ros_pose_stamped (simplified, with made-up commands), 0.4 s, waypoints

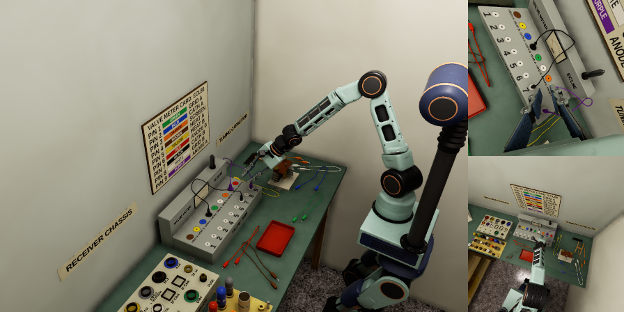R 606 118 202, 55 24 -80, 83 -10 55, 23. Base. Camera -104 1265 1226, 47 -68 -56, -83 -56 0
pose: {position: {x: 0.6059, y: 0.1180, z: 0.2025}, orientation: {x: 0.681, y: 0.660, z: 0.298, w: 0.113}}
gripper: {position: 0.0229}
base: {forward: 0.0000, left: 0.0000, turn_left: 0.000}

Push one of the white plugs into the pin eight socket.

pose: {position: {x: 0.5783, y: 0.0143, z: 0.1986}, orientation: {x: 0.529, y: 0.788, z: 0.229, w: 0.216}}
gripper: {position: 0.0221}
base: {forward: 0.0000, left: 0.0001, turn_left: 0.000}
